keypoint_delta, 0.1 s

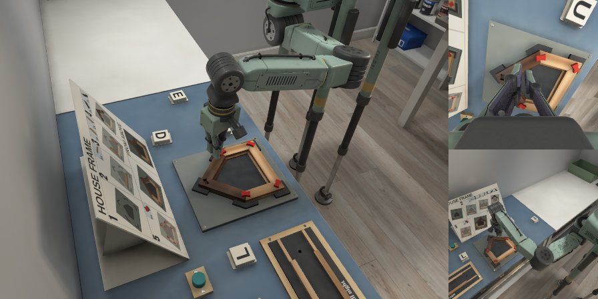R 4 657 639, -6 100 6, 77 0 63, 6. Base. Camera 755, 3 72 70, 100 -4 0

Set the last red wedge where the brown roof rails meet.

R483500525495500494495500507 B500500500
